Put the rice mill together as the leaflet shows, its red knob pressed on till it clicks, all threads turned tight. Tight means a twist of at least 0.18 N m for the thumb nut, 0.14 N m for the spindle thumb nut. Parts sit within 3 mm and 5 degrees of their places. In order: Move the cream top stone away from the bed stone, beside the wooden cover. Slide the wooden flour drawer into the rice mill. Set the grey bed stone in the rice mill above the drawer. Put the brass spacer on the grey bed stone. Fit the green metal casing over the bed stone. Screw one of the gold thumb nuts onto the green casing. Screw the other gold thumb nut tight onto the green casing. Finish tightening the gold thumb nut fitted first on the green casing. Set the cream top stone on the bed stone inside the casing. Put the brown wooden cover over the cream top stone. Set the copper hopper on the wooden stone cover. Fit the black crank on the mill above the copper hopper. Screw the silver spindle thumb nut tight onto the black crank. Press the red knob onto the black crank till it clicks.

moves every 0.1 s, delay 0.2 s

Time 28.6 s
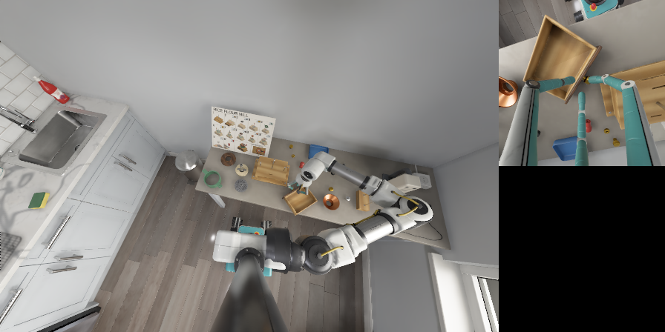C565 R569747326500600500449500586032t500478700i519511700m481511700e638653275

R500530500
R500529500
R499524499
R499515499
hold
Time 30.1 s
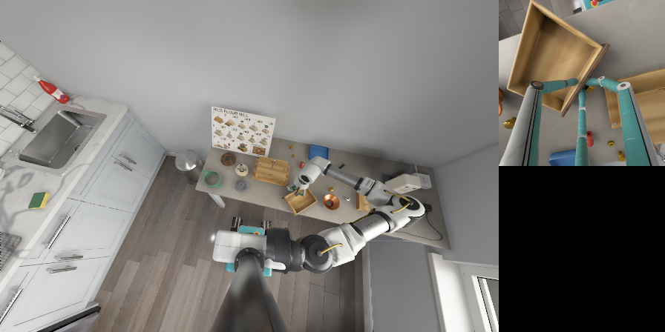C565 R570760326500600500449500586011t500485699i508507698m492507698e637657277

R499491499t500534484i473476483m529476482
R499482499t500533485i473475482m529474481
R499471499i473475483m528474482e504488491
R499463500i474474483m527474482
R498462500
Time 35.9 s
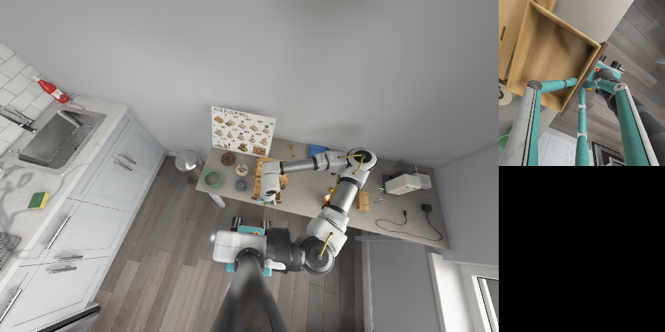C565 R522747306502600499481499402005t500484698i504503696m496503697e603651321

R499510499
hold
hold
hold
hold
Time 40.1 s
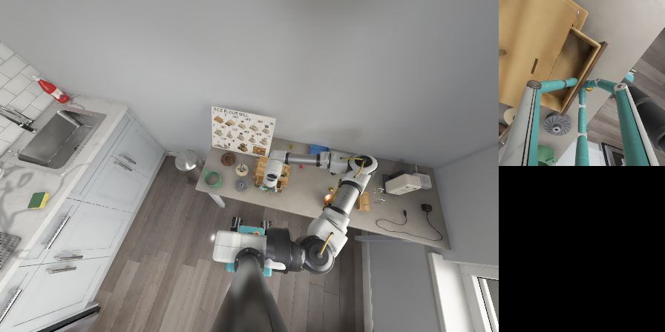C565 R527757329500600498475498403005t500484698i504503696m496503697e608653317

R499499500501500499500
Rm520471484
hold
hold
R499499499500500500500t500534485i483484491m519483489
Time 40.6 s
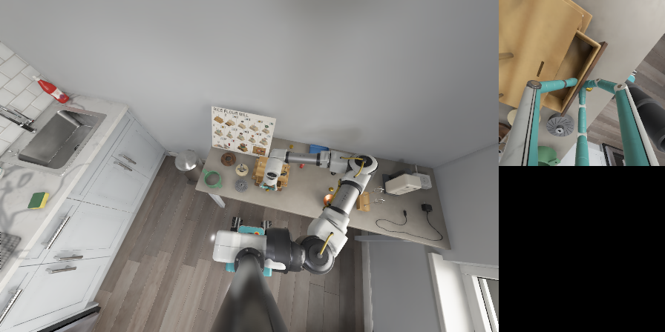C565 R527757331501600499475499403005t500484698i504503696m496503697e608653317

Rt500512496i496492497m505492497
Rt500499500i501500500m499500500
Rt500498500
Rt500498500i502500500m499500500
Rt500499500i502500500m498500500
Rt500498500i503501500m498501500
Rm498500500
Rt500499500i504501501
Rt500502500
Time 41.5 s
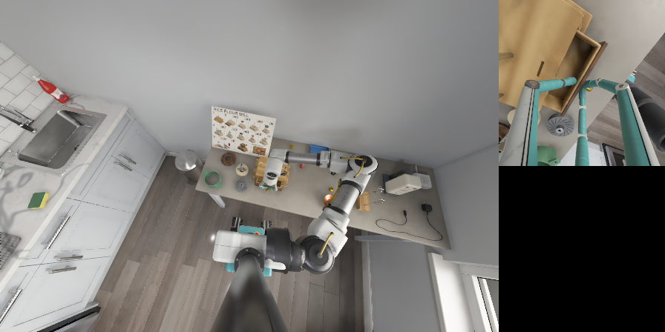C565 R527757331501600499475499403012t500479698i506505696m493505697e608653317

Rt500503500i503501501
Rt500504500
R499498499
R499490499t500503499i499500500
R498481497501503500500t500498501i503501503m498500502
R497478492501512500500i501500502m500499502
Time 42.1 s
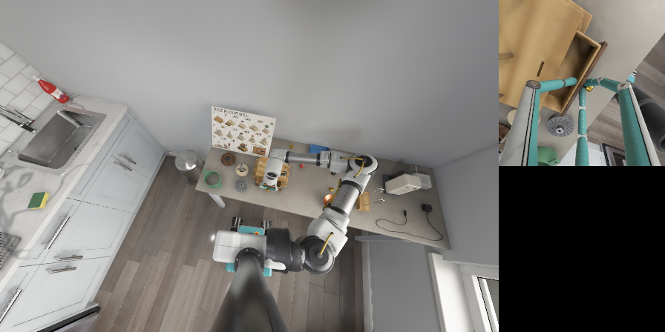C565 R527757331501600499475499403014t500482699i510506697m492506697e608653317

R496481485501523500500i499499502e507490495
R494487478501536500500t500499500i496498500m503498500e504494497
R493493473501546500500i496498500m504498500
R493500472500552500500i495497500m504498500
R493507474500554500500m504498500
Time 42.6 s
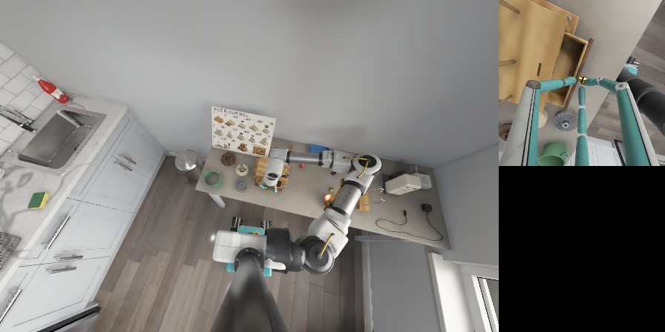C565 R526751328500600500457500410014t500479700i509505700m492505699e609650316

R495517481499549500500i496498500m503498500
R496524489500541500500t500504499i496498498m504498498
R499524500500530500500t500509498i489494495m511494495e499517499
R501520509500521500500t500504501i496499500m503499500
R503511517t500502501
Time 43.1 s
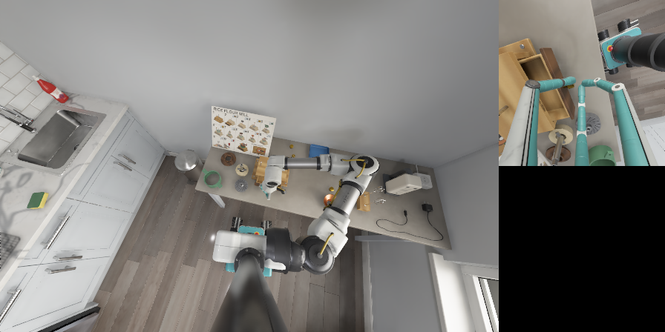C565 R524753319500600500411500454008t500480699i506503700m495502700e609654317

R504505520500506500500t500502501i497501500
R505501522t500505500
R505499523t500505500
R505498522t500505500
R504498521t500505500
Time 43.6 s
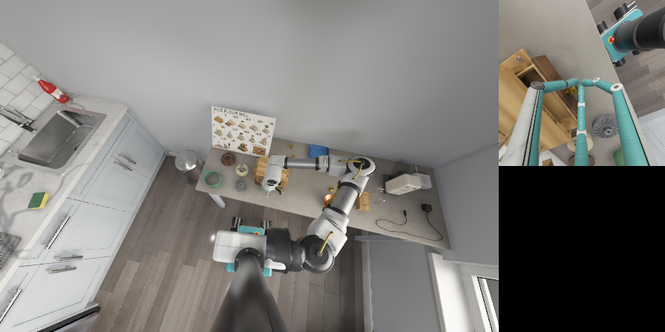C565 R526759326500600500404500472002t500488700i505502700m495501701e609658316

R503498517t500505500
R502498514t500506500
R501499509t500505498i492496497m507496497
Rt500509496i486492494m512493494
Rt500507497i488493495m510494495
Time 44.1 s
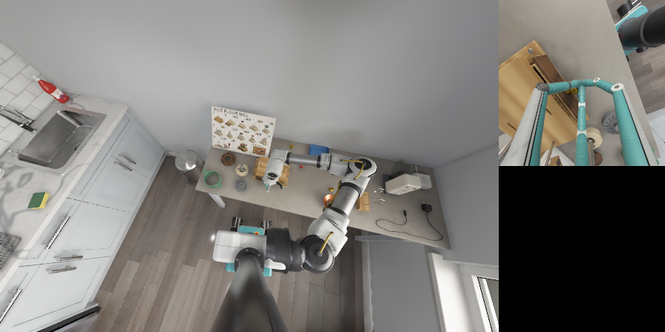C565 R528759333500600500404500472000t500494700i506503701m496503701e610658316

Rt500508497i487493495m512493495
Rt500509497i485492494m513492494
Rt500510496i484491493m515490493
R499498500t500511495i483491492m516490492
R497495494t500507497i488494494m511493494
R496489487t500499499i498499497m501499497e503492498
R495475485t500494500i505503499m495502499e504486497
R494461488500499500500t500498501i502501500m497501500e503478497
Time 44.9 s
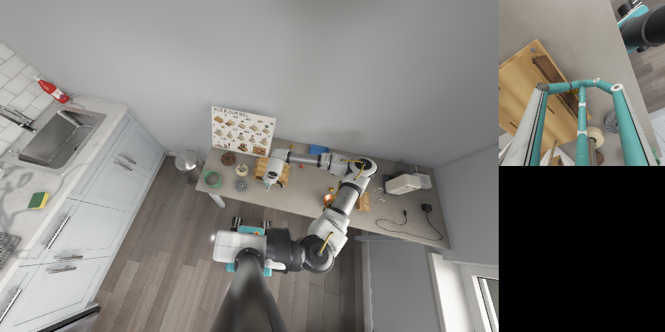C565 R528759333500600500404500472000t500495699i505503700m496503700e610658316

R483453495500493500500t500494501i506504501m493504501
R468455501500486499500t500490501i509506501m490506501
R448470505499476499500t500485500i513508500m487508500
R432486508499469499500t500483500i515508500m485509500
R422498509499465500500t500483500i516509500m485509500e429501541
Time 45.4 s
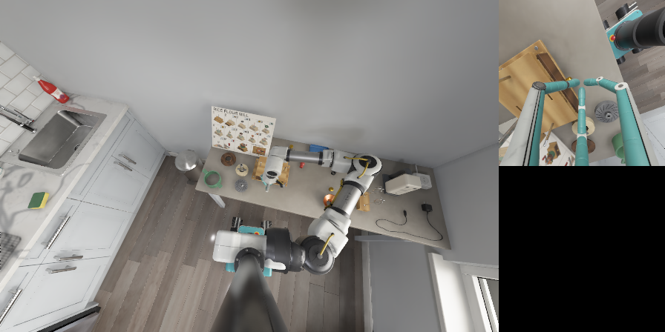C565 R522745331500600501407500464020t500483700i514508700m486508700e604649320

R419505509500463500500t500483500i516509500m485509500e427505537
R423512508500465501500t500483500i515509500m485509500
R432518507501469501500t500483500i515509500m485509500
R451524505501478501500t500484500i514508500m486508500
R470526503501486501500
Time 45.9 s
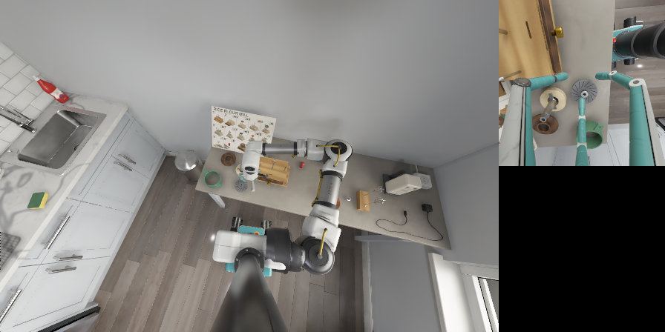C566 R494745334501600499432500427076t500455700i538522700m462522700e577651334

R486520500
R495512499m498501500
hold
R499501499
hold
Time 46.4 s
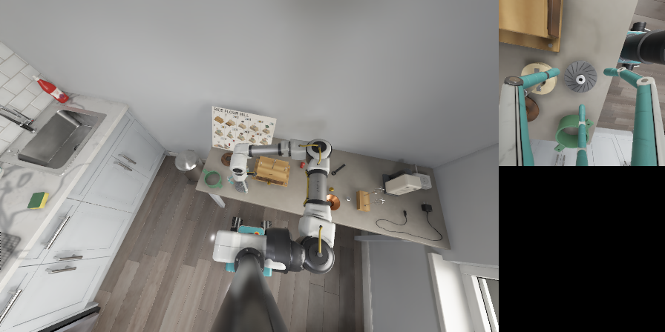C566 R485753335500600500445500417102t500442700i549528700m451529700e570656335

hold
R499507501
R499516502
R499526502
R498530501
R499529499
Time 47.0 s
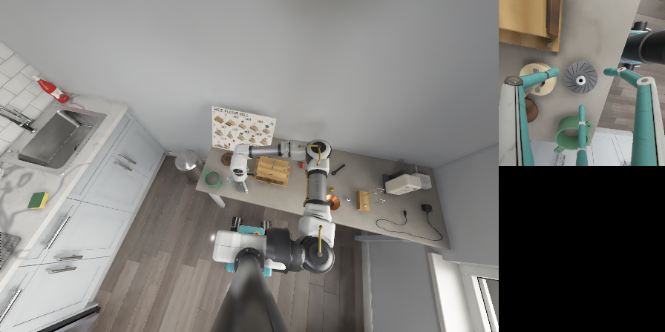C565 R485756336500600500445500417102t500442700i549529700m451529700e570659336

R499524499
R499516499
hold
hold
Rt500502500i498499500m502499500
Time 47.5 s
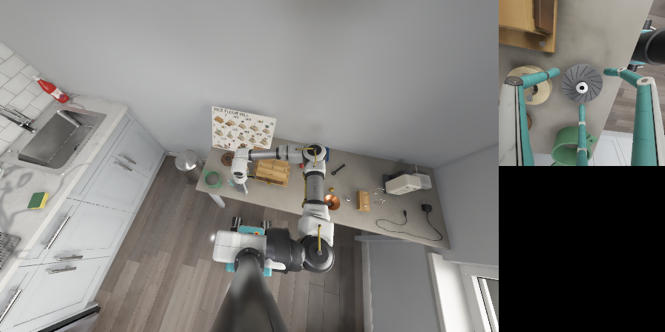C566 R485765336500600500445500417102t500442700i549529700m451529700e568664335

Rt500508500i493496500m507496500
Rt500511500i490494500m510494500
Rt500501500i499500500m501499500
Rt500511498i487492498m513492498
Rt500525495i469482493m531482493
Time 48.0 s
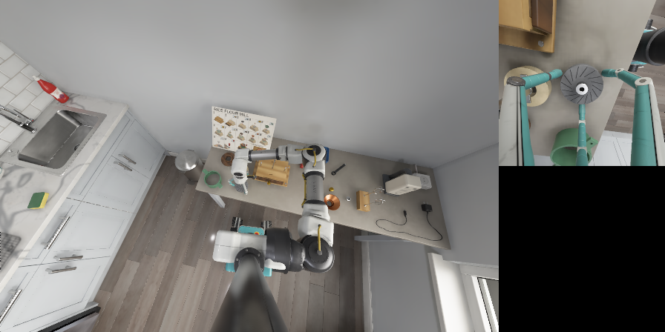C566 R485766336500600500445500417085t500451700i542525700m458525700e568664335

Rt500540490i452472484m548472484
Rt500539490i451471483m549472483
Rt500535492i454472485m546473485
Rt500531494i458473488m542475488
R499497499t500528495i462475489m538477489
R499491499t500527495i464476490m536478490
R499482499t500526496i465477491m535479491
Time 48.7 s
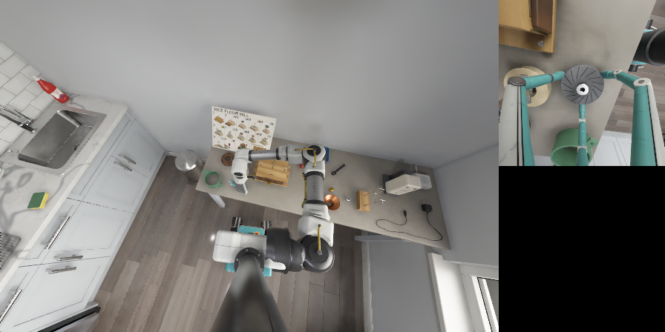C566 R485766336500600500445500417080t500455698i540525699m460524699e568664335

R499471500t500525496
R499463499i466478491e504476501
R498461499i465477491
R498466499i464477491
R499476499
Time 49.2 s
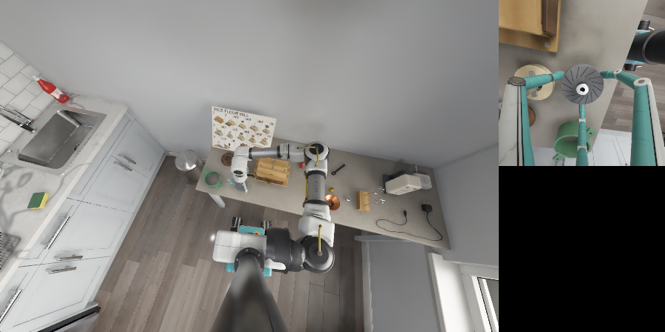C566 R485758336500600500445500417081t500454698i541525699m460524699e569660335

hold
hold
hold
hold
hold
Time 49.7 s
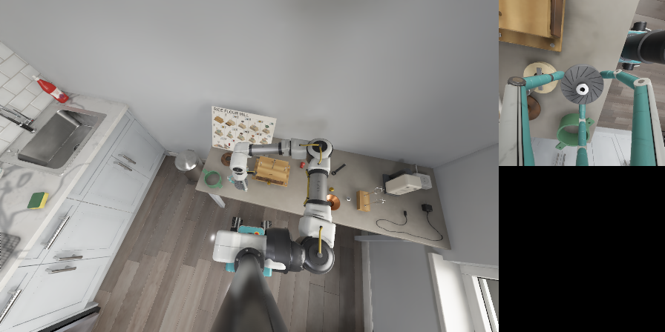C566 R485751336500600500445500417081t500454698i541525699m460524699e570655335

R505491502500499500500
R512483506500497500500
R523471511500495500500
R533462515500493499500
R540455519500491499500
R544450521500490499500
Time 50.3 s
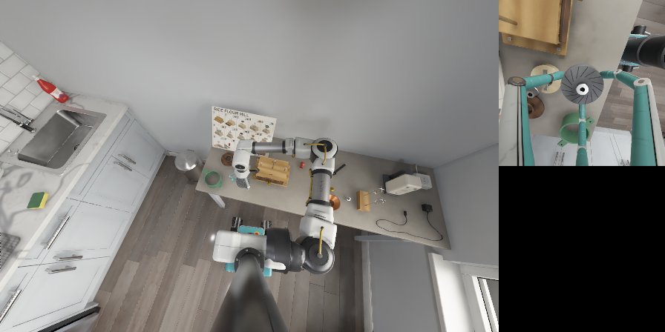C566 R491744339500600500448500414081t500454698i541525699m460524699e577651334

R546447522499490499500
R547446522499490499500
R547446523499490499500
R548447524500489499500
R550451525500489500500
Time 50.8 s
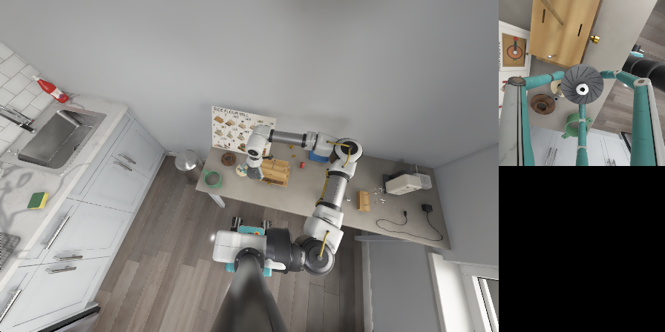C566 R506727347501600499459500409081t500454698i541525699m460524699e590643328

R553458526500489500500
R555470527500490499500e533491475
R552482525500491499500i464477490m536480491e528495478
R539497519
R524508511500496499500
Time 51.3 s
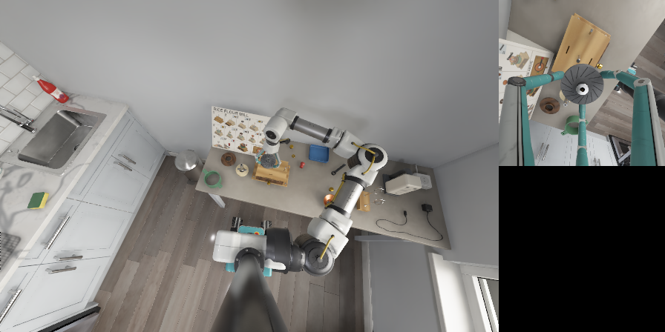C566 R526711357501600499472499404081t500454698i541525699m460524699e604637318

R510510505
hold
hold
R499499499
hold
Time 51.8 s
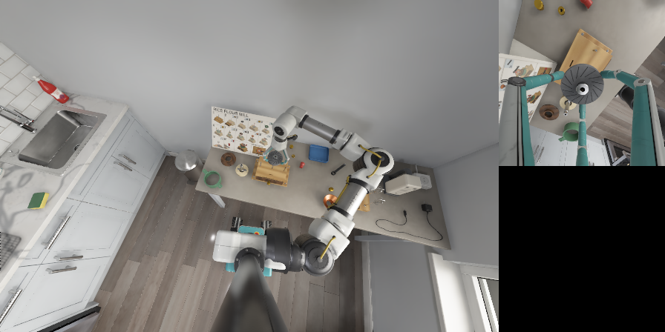C566 R535714361502600499477499403081t500454698i541524699m460524699e608638315

hold
R499501498
R499503497
R499504497
R499503497
R499503498
R498503498
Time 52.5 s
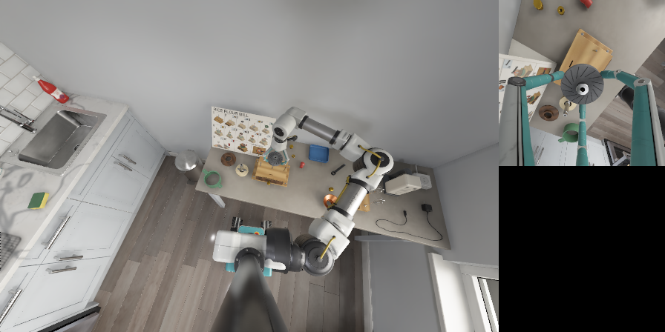C566 R535715361502600499477500403081t500454698i541524699m460524699e609638315

Ri464478490
hold
hold
R499498499
hold
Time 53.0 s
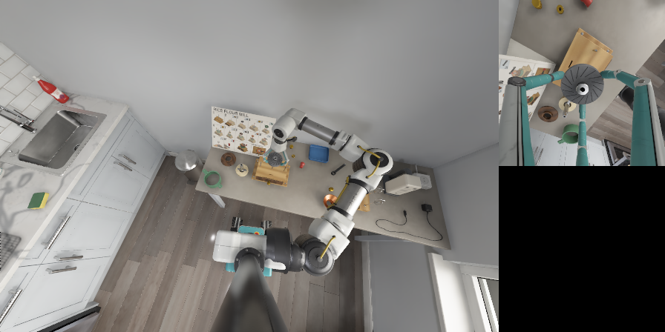C566 R535717361502600499477500403081t500454698i541525699m460524699e609639315

hold
R499501499
R498503499
R498504499
R499503499
R500501498
R501500498
R500499500
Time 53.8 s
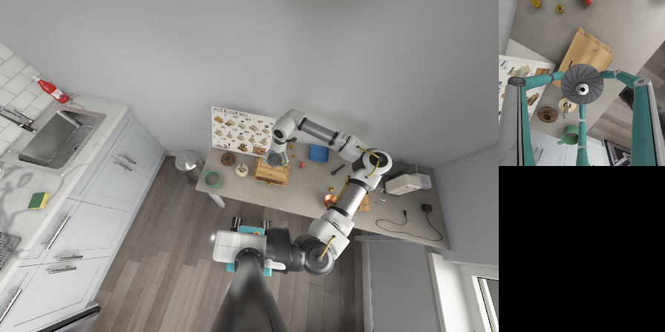C566 R535718361502600499477500403081t500454698i541525699m460524699e609640315

R499499501
R497499501
R496499499500500500500
R496499497t500524497i465479491
R498498495
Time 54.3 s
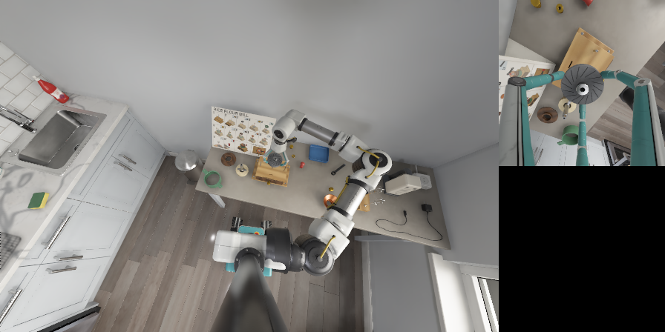C565 R535719361502600499477499403081t500455698i541525699m460525699e609640315

R501498496
R502498498t500526496i463479490m535480491
R501499500
R499499500
hold
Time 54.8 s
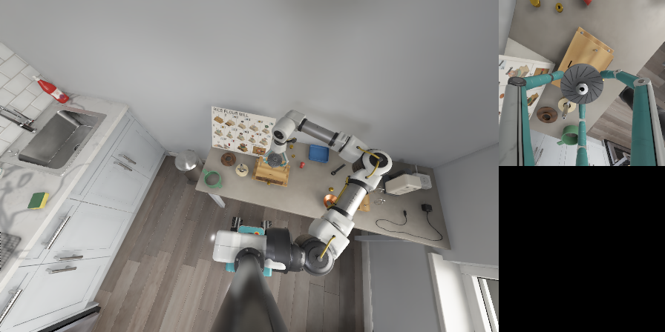C566 R535719360501600499477500403081t500453699i540524699m460523699e609640315

hold
hold
R498507499
R498517499
R498526499i465479491m535481491
R499531499
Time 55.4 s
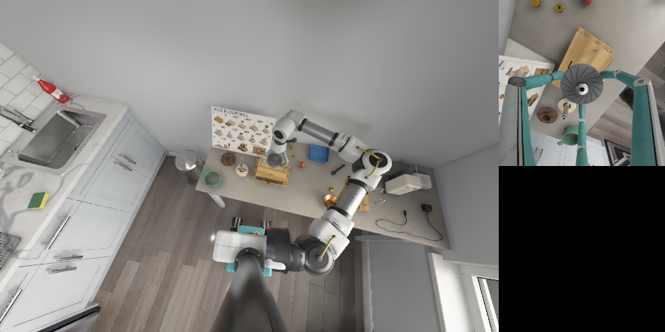C566 R535720361501600499477499403081t500454699i540524699m460523699e609641315

R499533499
R499533499
R499534499
R498534499e499514502
R499534498
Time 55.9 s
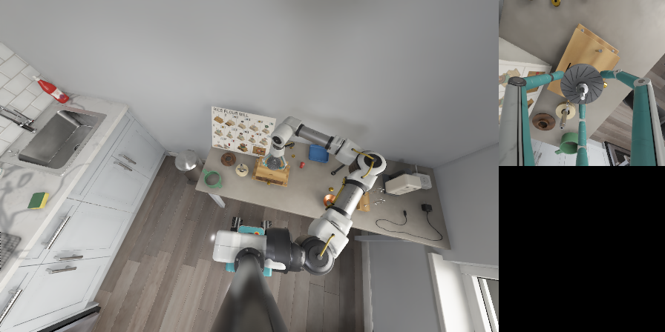C566 R535733361501600499477499403081t500454699i541524699m460524699e609648316

R498531499
R499526499
R499520499t500520497i473484494m526485494
Rt500507499i491495499m509495499
Rt500499500i501500500m499500500
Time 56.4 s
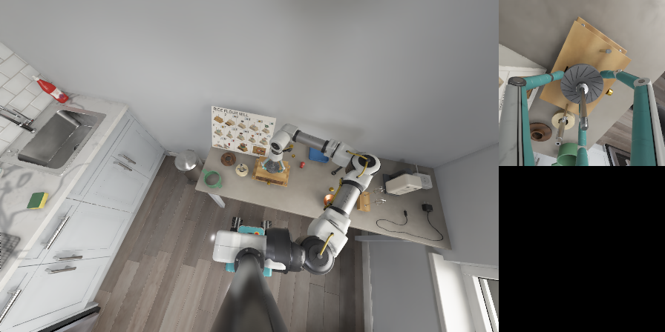C566 R535745360502600499477499403081t500454699i541524699m460524699e607652317

Rt500499500i501500500m499501500
Rt500498500i501501500m498501500
R499501499t500498500i501501500m498501500
Rt500495500i504503500m495503500
Rt500492500i507504500m493504500
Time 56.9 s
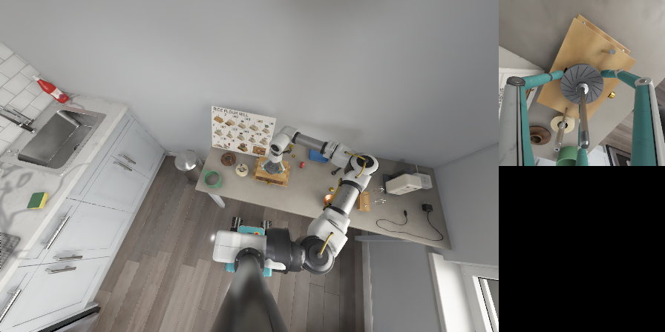C566 R535747361501600499477500403086t500451699i543525699m458525699e607653317

Ri505503500m494503500
Rt500496501i503501500
Rt500499501
hold
hold
